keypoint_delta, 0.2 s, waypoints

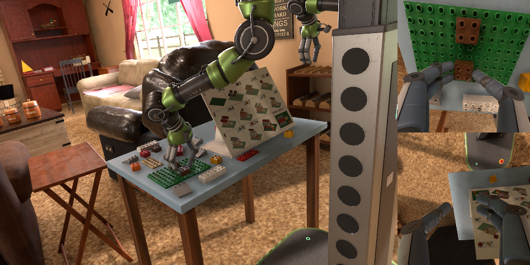R 443 171 1228, 0 100 0, -75 0 -66, 43, tips 0 -31 145, 12 29 147, -12 29 147. L -107 429 900, -4 100 -2, 79 5 61, 31, tips 0 23 143, 12 -25 146, -12 -25 146. Base. Camera 462, -4 33 94, 99 13 0

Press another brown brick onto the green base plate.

R501500500502500503495500497t500500500i500500500m500500500 L505473504507499500492499502t500503500i500497500m500498500 B500500500
